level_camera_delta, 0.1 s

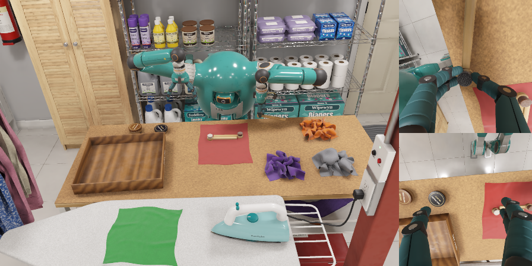R -141 909 1604, 0 100 0, 100 0 -4, 126, tips 0 -75 146, 12 74 147, -12 74 147. L 277 1040 1615, 3 100 8, -30 9 -95, 17, tips 0 18 145, 12 -13 146, -12 -18 146. Base. Camera 1102, -3 58 81, 100 5 0

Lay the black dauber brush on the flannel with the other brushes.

R500500500 L476497487500498500485t500492497i500506498m500508497 B500500500
